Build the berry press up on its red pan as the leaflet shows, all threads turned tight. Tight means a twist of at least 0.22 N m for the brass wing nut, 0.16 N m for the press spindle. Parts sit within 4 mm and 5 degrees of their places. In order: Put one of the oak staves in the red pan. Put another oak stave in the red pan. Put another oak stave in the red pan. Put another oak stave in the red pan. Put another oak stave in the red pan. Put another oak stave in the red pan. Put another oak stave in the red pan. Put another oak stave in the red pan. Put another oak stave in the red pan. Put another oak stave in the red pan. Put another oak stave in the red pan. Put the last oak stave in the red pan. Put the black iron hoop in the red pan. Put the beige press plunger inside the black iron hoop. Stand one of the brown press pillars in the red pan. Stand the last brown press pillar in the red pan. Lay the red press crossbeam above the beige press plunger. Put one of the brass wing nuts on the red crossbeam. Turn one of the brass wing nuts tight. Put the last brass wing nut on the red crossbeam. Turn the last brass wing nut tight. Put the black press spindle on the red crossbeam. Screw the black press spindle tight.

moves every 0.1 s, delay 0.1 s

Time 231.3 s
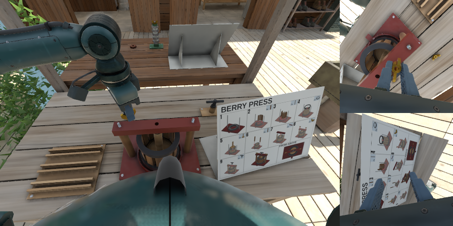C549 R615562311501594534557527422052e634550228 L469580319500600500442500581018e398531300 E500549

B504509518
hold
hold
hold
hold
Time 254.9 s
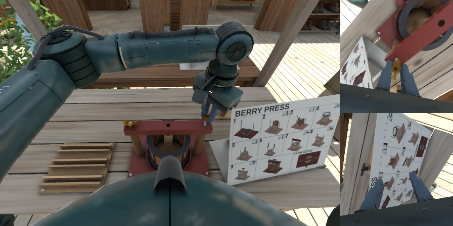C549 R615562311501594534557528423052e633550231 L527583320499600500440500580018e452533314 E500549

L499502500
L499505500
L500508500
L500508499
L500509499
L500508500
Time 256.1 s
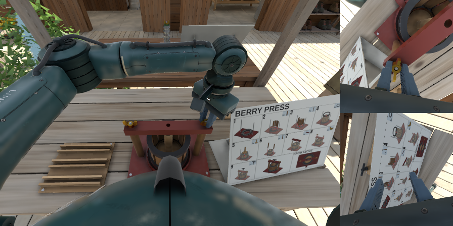C548 R615562311501594534557528423052e633550231 L527589320499600500440500580018e452536314 E500549

L500501500500534500500
L500501500500542500500e500498500
L500501500500540500526
L500500500500525500500
L500500500500509500500
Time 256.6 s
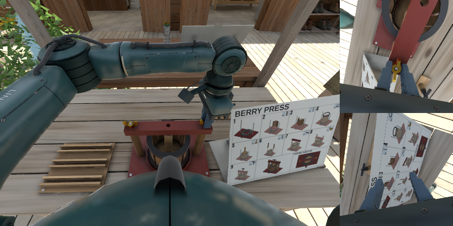C548 R615562311501594534557528423052e633550231 L527590320500600500489500599019e452536314 E500549

hold
L500500500
hold
hold
L500497502
L500495503
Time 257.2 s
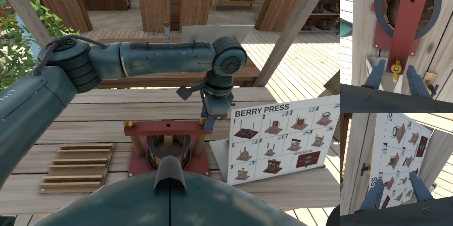C549 R615562311501594534557528423052e633550231 L527590320500600500497500600044e452537314 E500549

L500493504
L499493504
L491496505
L484499507
L484500511
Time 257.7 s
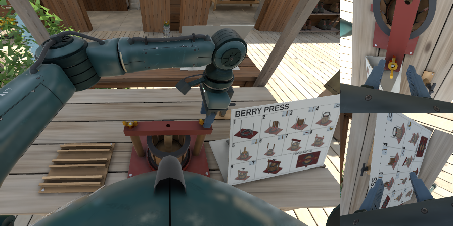C548 R615562311501594534557528423052e633550231 L525587322500600500497500600044e450535314 E500549

L489500515
L498500517
L505500518
L513500514
L519501509
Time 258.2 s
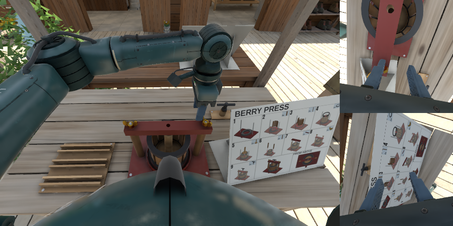C548 R615562311501594534557528423052e633550231 L522587329499600499497501600044e448536315 E500549

L522500501
L522500496
L518500489
L512500484e507496498
L503500482
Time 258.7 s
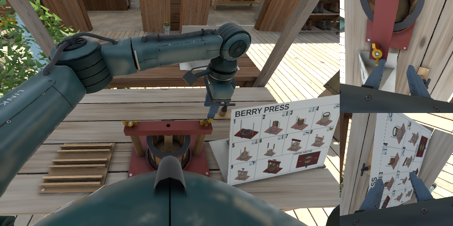C549 R615562311501594534557528423052e633550231 L531587329499600500497500600044e458536313 E500549

L495500483
L487500486
L481501490
L478501497
L477500504
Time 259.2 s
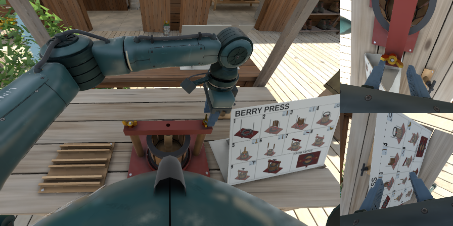C549 R615562311500594534557528423052e633550231 L528587322500600500497500600044e453535314 E500549

L482500511
L489500516
L498500518
L505500518
L514500514
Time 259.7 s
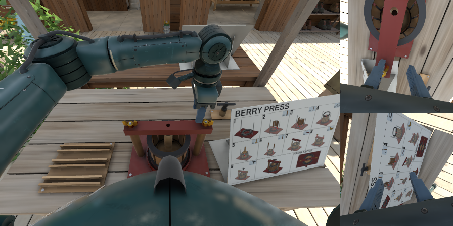C548 R615562311501594534557528423052e633550231 L521587327500600499497501600045e447535315 E500549

L519501509
L522500502
L522500496
L518500489
L511500484
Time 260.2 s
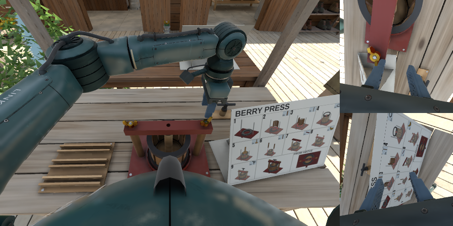C549 R615562311501594534557528423052e633550231 L530587330499600500497500600044e457535313 E500549

L502500482e498496500
Re500499499 L495500482e491497502
L487500486
L481500491
L477501498
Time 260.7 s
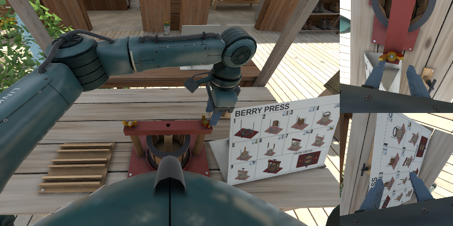C549 R615562311501594534557528423052e633550231 L530587322500600500497500600044e455535314 E500549

L477500505
L483500512
L490500516
L498500517
L505500517
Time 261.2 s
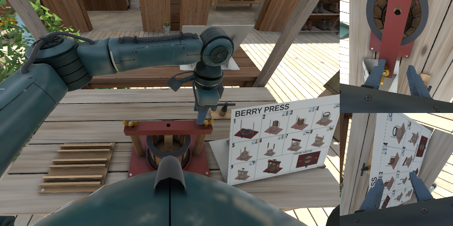C548 R615562311501594534557528423052e633550231 L521587325500600500497500600045e446536315 E500549

L514500514
L520500509
L523500502
L522500496
L517500489
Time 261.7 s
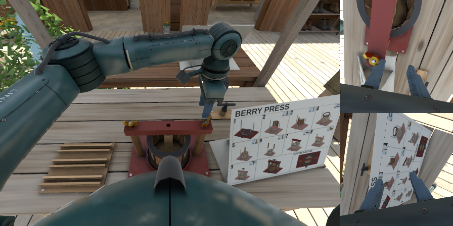C548 R615562311501594534557528423052e633550231 L528587331499600499497501600044e455536314 E500549

L511500484
L502500482e497496500
L495500482e492497502
L486500486
L480500491
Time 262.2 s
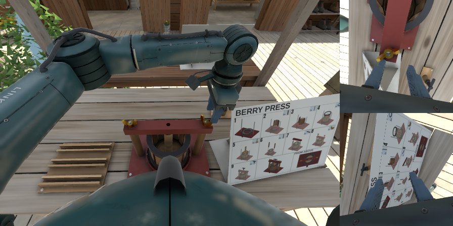C549 R615562311501594534557528423052e633549231 L531587324499600500497500600044e457534313 E500549

L477501499
L478500506
L483500512
L490500515
L499500517
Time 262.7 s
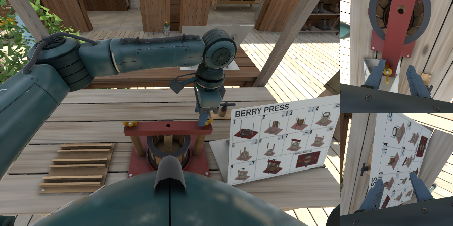C548 R615563311501594534557528423052e633550231 L522587324500600500497500600044e447536315 E500549

L506500518
L514500514
L520500509
L522500501
L522500495
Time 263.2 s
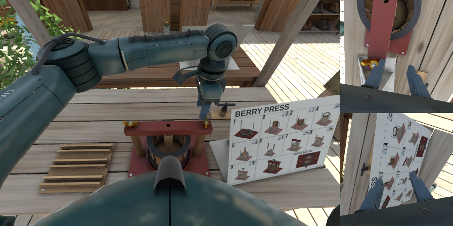C548 R615562311501594534557528423052e633550231 L526588331499600499497501600044e453536314 E500549

L517500489
L510500485e507498499
Re500501500 L501500483e498497500
L494500482
L486500486
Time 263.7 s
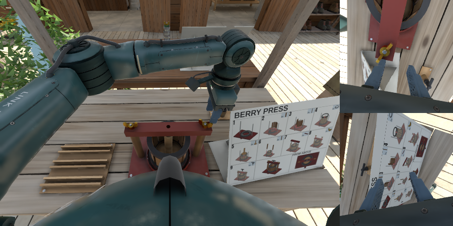C548 R615563311501594534557528423052e633550230 L532588326499600500497500600044e458536313 E500549

L482499491499498500500
L486500494499486500500
L492500496499472501500
L498500498500465500500
L501500498500465500500e501498500
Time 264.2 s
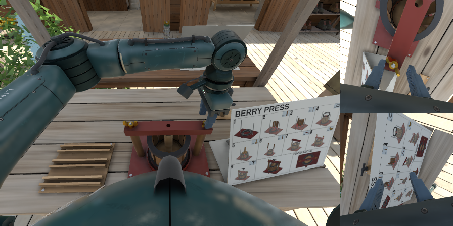C548 R615562311501594534557528423052e633550231 L526587321500600500476500597044e451536314 E500549

L501500498500465500500
L501500498500467500500
L500500498500479500500
L500500499500492500500
L500500500
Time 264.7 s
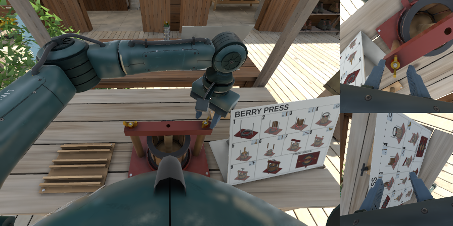C549 R615563311501594534557528423052e633550231 L526588320500600500428500569044e451536314 E500549

hold
L500500500500498500500
L501500500500485500500
L502500499500475500500
L501500499500480500500
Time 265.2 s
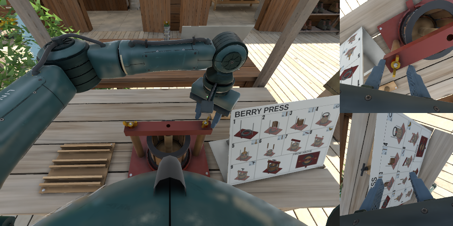C548 R615563311501594534557528423052e633550231 L527588320500600500418500558044e451536314 E500549

hold
hold
hold
L500502500500502500500
L500504500500504500500e501499500
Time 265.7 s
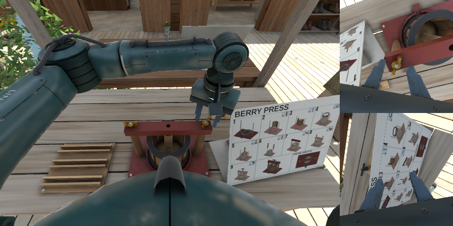C549 R615563311501594534557528423052e633550231 L527588320499600500412500547044e452536314 E500549

L500506500500506500500e500499500
L500507500500508500500
L500507500500507500500
L500505500500505500460
L500502500500502500460
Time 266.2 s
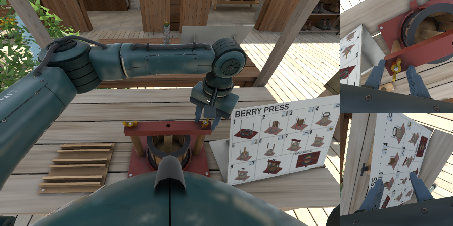C549 R615563311501594534557528423052e633550231 L527591319499600500418499557044e452537314 E500549

L500501500500501500460
hold
hold
hold
L500500500500503500500
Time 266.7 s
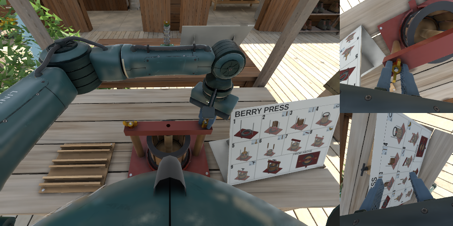C548 R615563311501594534557528423052e633550231 L527591319499600500419499558018e452537314 E500549

L500500500500521500500
L500500500500540500500
L500500500500549500500
L500500500500552500500e500499501
L500500500500552500500
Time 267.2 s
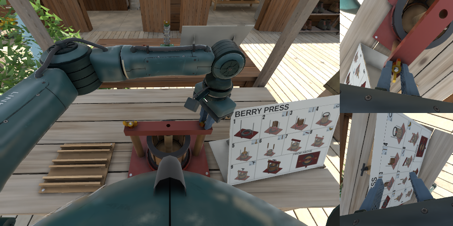C549 R615563311501594534557528423052e633550231 L527591320500600500463500593018e452538314 E500549

L500500500500552500500
L500500500500552500500
L501500500500549500500e501498501
L501500500500532500500
hold
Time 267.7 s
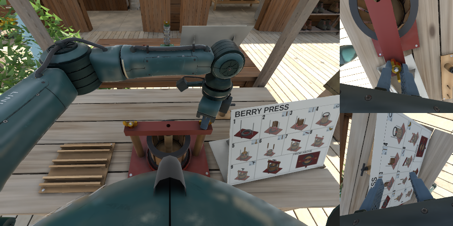C548 R615563311501594534557528423052e633550231 L527591320500600500548500588018e452538314 E500549

hold
hold
L500500500500502500528
hold
hold
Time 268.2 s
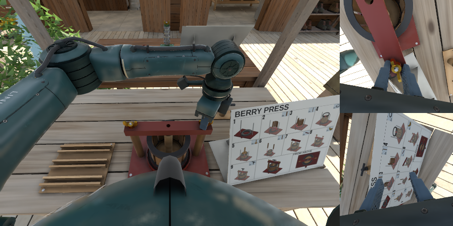C549 R615563311501594534557528423052e633550231 L527591320500600500552500585029e451537314 E500549

hold
hold
hold
R498500503500501500488 L500496500
R494500509499502500500 L500489500
R488500519498503500500 L499478500
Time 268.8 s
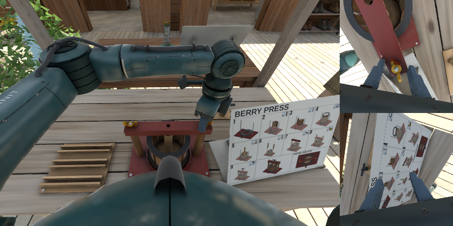C548 R614563311501594534556528422052e633550231 L527591320500600500553500585046e451537314 E500549

R480500530496506501500 L496466500500499500500
R474501538495508501500 L485465499501496500500
R471501542495508501500 L469475498502492499500
R470501544495509501500 L455485497502489498500e452490500
R469503545495510501500e482457552 L448491497503487498500e445494497
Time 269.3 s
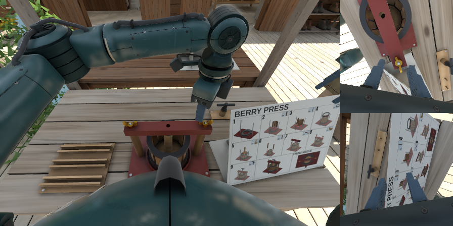C548 R604563327503596527548523415040e633531248 L520577319500600502548498588046e445531314 E500549

R470509544495510501500e477463551 L445494497503486498500e443499494
R472516542495510501500 L445495496503486498500e442501489
R473526539495509502500 L444496496503486498500e443501484
R476533536495509502500 L444496496503486498500e444501479
R478538532495510502500 L445496497502486498500e444501474
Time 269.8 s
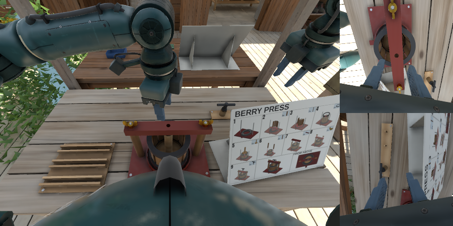C549 R589569350506598517532514406040e621514275 L492572317504600508524491597046e415529310 E500549

R479541529496510503500 L444495497503486498500
R480543528496509503500 L444495496503486498500
R481543528496509503500 L444495496503486498500
R481543528496509502500 L444495496503486498500
R481544527496509502500 L444495496503486498500
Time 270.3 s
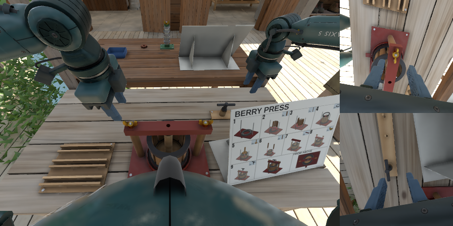C548 R578591365503600506515506401040e606520295 L462570316505599516499484599046e387530292 E500549

R483545524496508502500 L444495496502486498500
R488545518497506502500 L445495497503486498500
R493539510 L445495497503486498500
R498529504500501500500 L445495496503486498500
R501516502 L444495496503486498500
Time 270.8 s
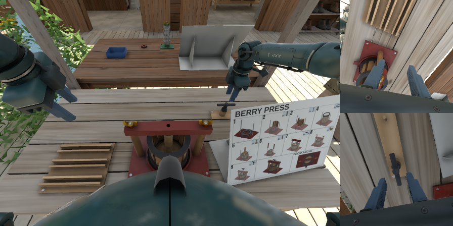C549 R570614375501600499503499400040e590535308 L433567313505597523473479594046e368534262 E500549

R501506500 L444495497503486498500
L444494497503486498500
L444494496504486498500
L446495496504486498500e500504462
L448495497503487499500e502505470
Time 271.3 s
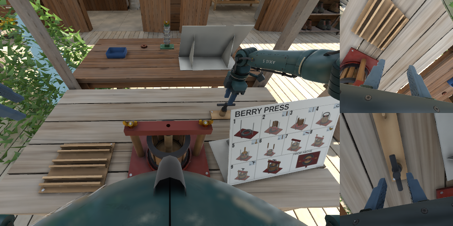C548 R570618376501600500502500400040e589537308 L403564311503596529449476583046e364536234 E500549

L457496498502489499500e503504479
L470497498501492499500e502501486
L484499499501496499500e500501493
L494499500501498500500
hold
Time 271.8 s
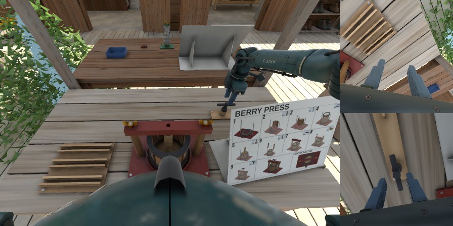C548 R570618376501600500502500400040e589537308 L383562310500594533435475572046e365537223 E500549

L500500500
hold
hold
R499506500
R499513500
R499519500
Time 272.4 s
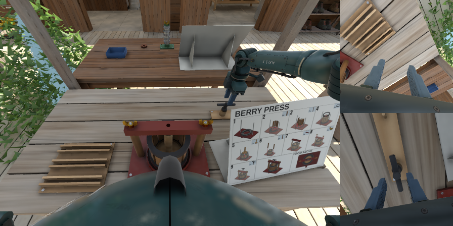C548 R570619376501600500502500400040e589538309 L383562310499594533435474571046e365537223 E500549

R500521500
R500520499
R500515500500500500460
R500508500
R500503500
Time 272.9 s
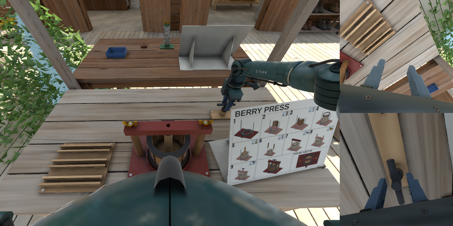C549 R570628376501600499502499400040e586544309 L383562310499594533435474571046e365537223 E500549

hold
hold
hold
hold
hold
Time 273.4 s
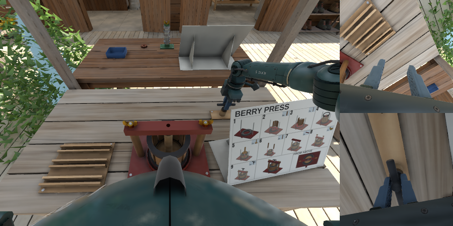C549 R570629376501600499502499400018e586544309 L383562310499594533435474571046e365537223 E500549

R500498500
R500492500
R500483500
R499468500
R497455499500497500500e509472496
